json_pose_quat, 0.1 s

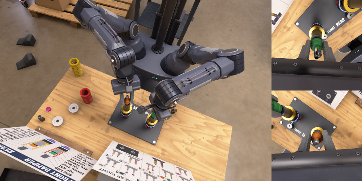R 518 2 223, 29 24 -93, 64 -77 0, 29. L 513 138 202, -1 0 -100, -74 -67 0, 29. Base. Camera 799 99 916, -45 -11 -89, -39 92 8
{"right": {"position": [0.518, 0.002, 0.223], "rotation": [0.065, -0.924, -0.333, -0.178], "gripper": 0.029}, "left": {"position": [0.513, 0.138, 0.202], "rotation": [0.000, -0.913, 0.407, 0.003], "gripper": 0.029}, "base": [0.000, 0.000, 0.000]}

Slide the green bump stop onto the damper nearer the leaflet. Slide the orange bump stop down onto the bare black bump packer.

{"right": {"position": [0.518, 0.002, 0.215], "rotation": [0.066, -0.922, -0.337, -0.177], "gripper": 0.049}, "left": {"position": [0.513, 0.138, 0.194], "gripper": 0.049}}
